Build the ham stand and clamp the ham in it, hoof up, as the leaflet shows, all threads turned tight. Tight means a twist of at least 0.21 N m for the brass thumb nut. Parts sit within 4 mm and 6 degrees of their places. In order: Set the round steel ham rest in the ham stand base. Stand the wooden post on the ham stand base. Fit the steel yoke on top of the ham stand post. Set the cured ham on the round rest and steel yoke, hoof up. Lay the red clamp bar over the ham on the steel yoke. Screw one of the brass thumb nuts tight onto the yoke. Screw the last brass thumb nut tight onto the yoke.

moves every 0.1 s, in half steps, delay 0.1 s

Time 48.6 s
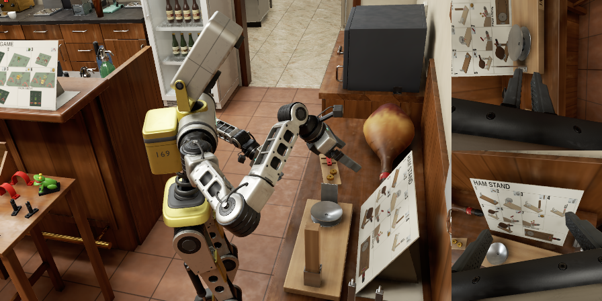C532 R568677508570571511516500401110e489675457 L525753599562547438467588534015e447729691

R519524401498462499500
R513540407498462499500
R506552412497462501500
R499566419497462501500
R492578426497462501500
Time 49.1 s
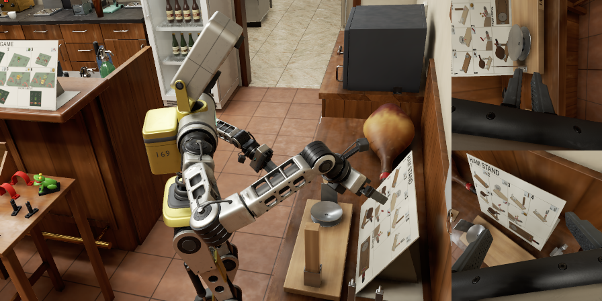C532 R572687482561571534549500413110e474676453 L525753599562547438467588534015e447729691

R488586433497464501500
R483590440500466500500
R480592445500468500500
R477594446497468501500
R479596447497468501500
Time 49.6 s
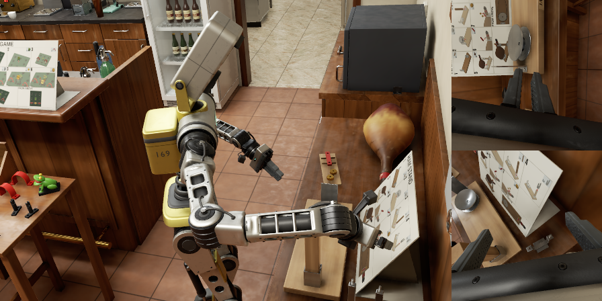C532 R568711465547572552574500433110e472678453 L525753599562547438467588534015e447729691

R480598450497468501500
R485602460497472501500
R493604474499478502500e557536519
R500600496499484502500
R508584510498490499500
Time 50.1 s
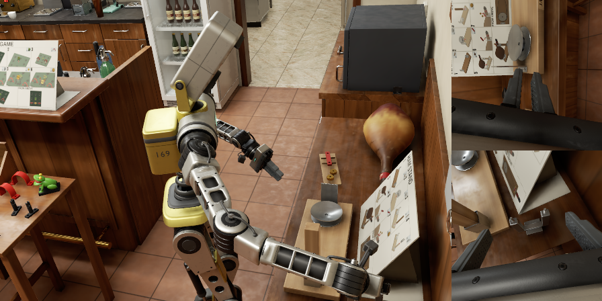C532 R565738454532572561588501453110e484686456 L525753599562547438467588534015e447729690

R508562514
R507536511
R504516505
hold
hold
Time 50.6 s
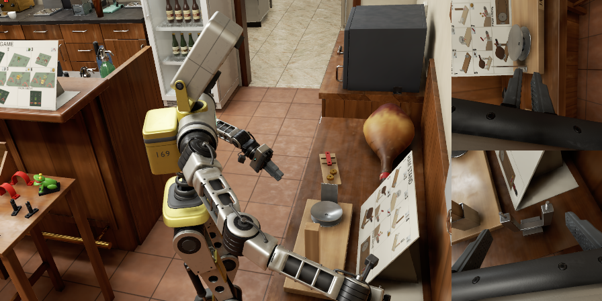C532 R566750457530573562590500456110e490692459 L525753599562547438467588534015e447729691

hold
hold
hold
R498498499
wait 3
R504508505
R509518513
R514530523
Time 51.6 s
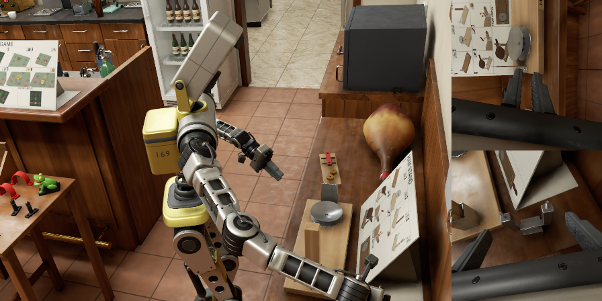C532 R566750457530573562590500456110e490692459 L525753599562547438467588534015e447729691

R518536532
R518540535
R516540534
R514532527
R510522518
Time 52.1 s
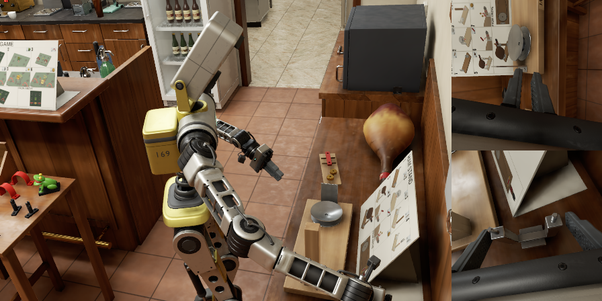C532 R570760465530573562590500456110e493696462 L525753599562547438467588534015e447729691

R505510508
hold
R500500500
R500500500500498500460
R500500500500498500460
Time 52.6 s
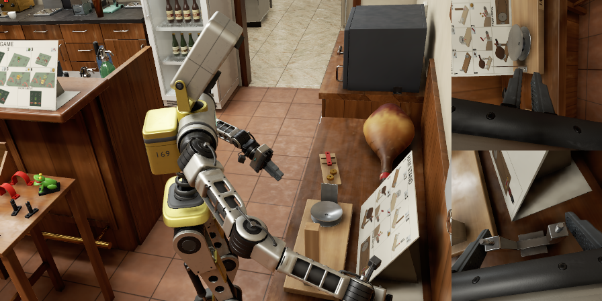C532 R572763468530573562590500456110e494698463 L525753599562547438467588534015e447729691

R500500500500500500460
R500500500500502500490
R500500500499500502490
R500500500499500502490
hold
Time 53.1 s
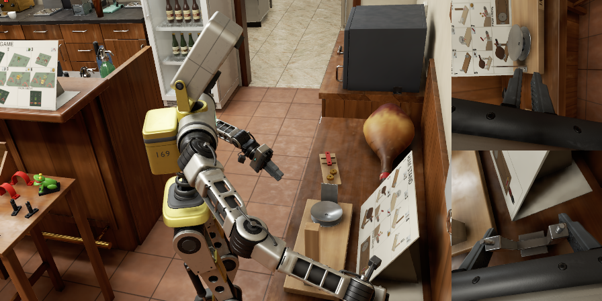C532 R572763468530573562590500457092e494698463 L525753599562547438467588534015e447729691

hold
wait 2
R498488499500500500500
R496472500
R486444500
R471422498500498500500
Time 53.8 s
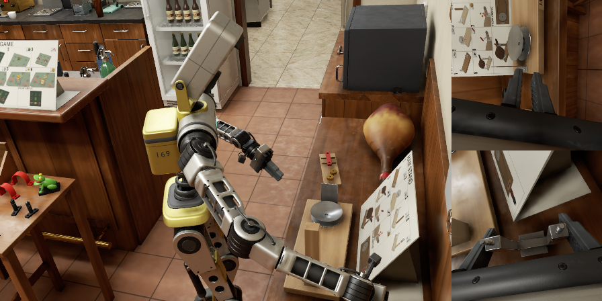C532 R571759468530573562590500456092e492697462 L525753599562548438467588534015e447729691

R454408497500496500500
R446404499501496498500
R442402499501496498500
R441402501502494501500
R440404505502494501500
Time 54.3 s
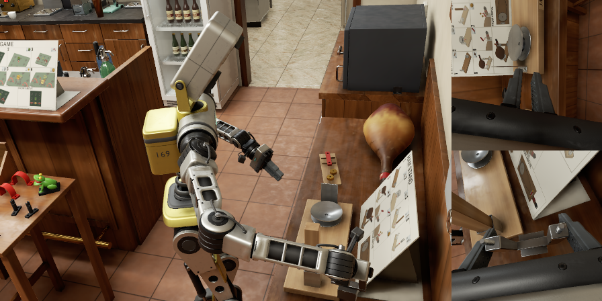C532 R558734467528573562591500459092e476683453 L525753599562547438467588534015e447729691

R440404512
R440406524500496500500
R440410536500494500500
R441416546e437472506
R444418552501496498500
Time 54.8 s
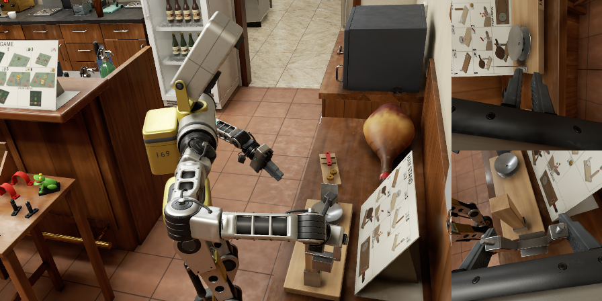C532 R542710473525573563593500463092e458670452 L525753599562547438467588534015e447729691

R453420563501496498500
R467422571502494501500
R487430581502494501500
R507446580500494500500
R530492554
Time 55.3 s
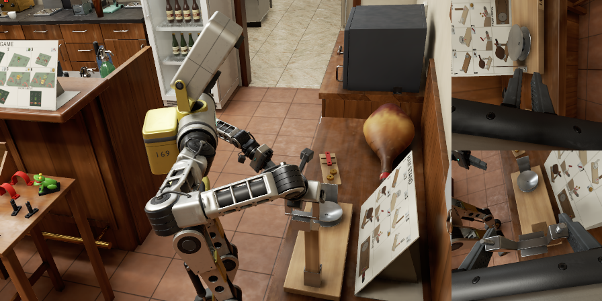C532 R532690492523573564594500467092e449666453 L525753599562547438467588534015e447729690

R544536523
R535546505503498499500
R514532500
R503516499
hold
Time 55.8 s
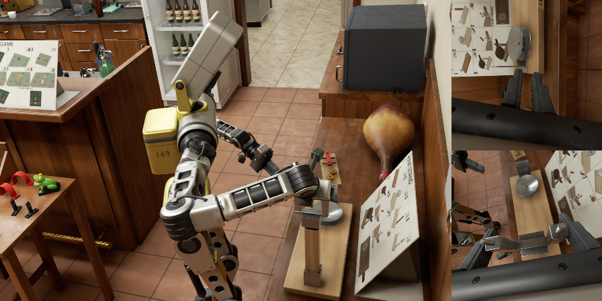C532 R539697497522573565595500469092e457669452 L525753599562547438467588534015e447729690

hold
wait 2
R498500499
R498502499
R498504499
R500506500
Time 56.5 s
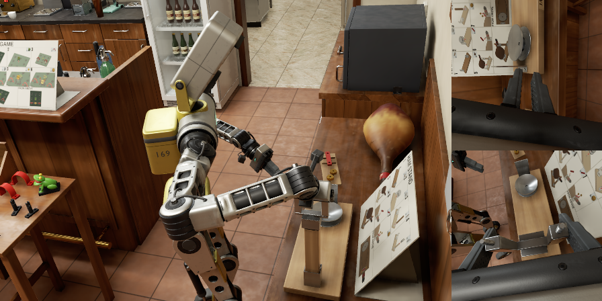C532 R539698497522573565595500469092e457669452 L525753599562547438467588534015e447729690

R500508500
R500508500
R498508499
R498508499
R498510499
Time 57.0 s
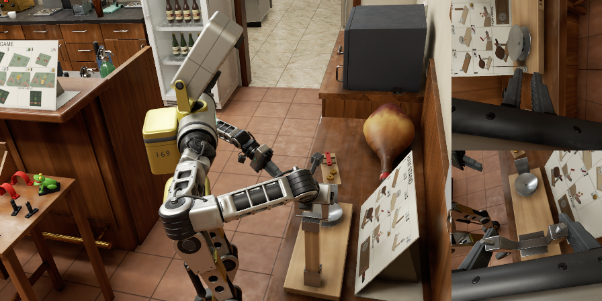C532 R539700497522573565595500469092e456669452 L525753599562547438467588534015e447729690

R500510500
R500508500
R500508500
R498510499
R498510499
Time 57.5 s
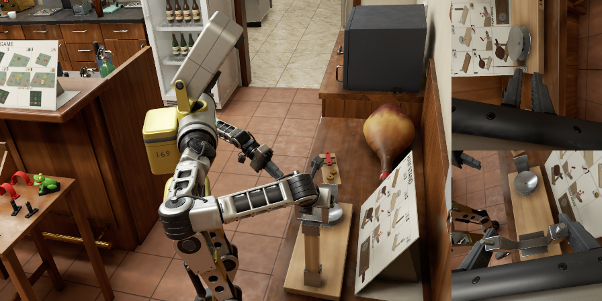C532 R539703497522573565595500469092e456669452 L525753599562547438467588534015e447729690

R500508500
R500508500
R500508500
R498506499
R497504501
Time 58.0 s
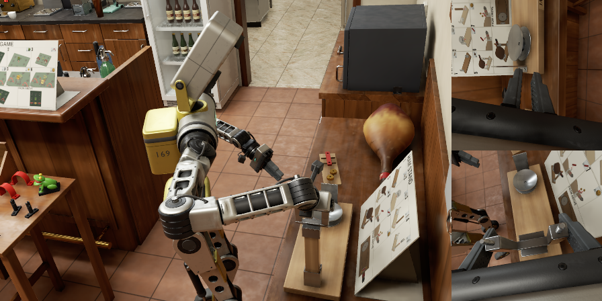C532 R539706497522573565595500469092e456669452 L525753599562547438467588534015e447729690

R499504502
R500502500
hold
hold
hold
R500500500498500499516
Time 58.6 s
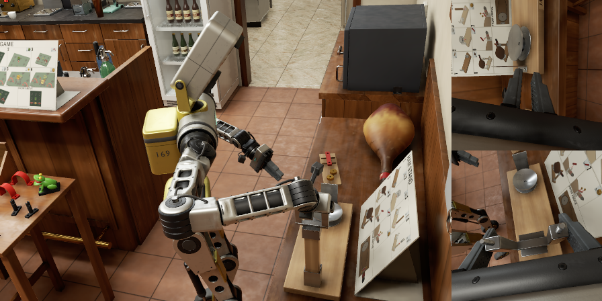C532 R539707497522573565595500469092e456669452 L525753599562547438467588534015e447729690

hold
hold
hold
R499498497
R495490492
R493478481
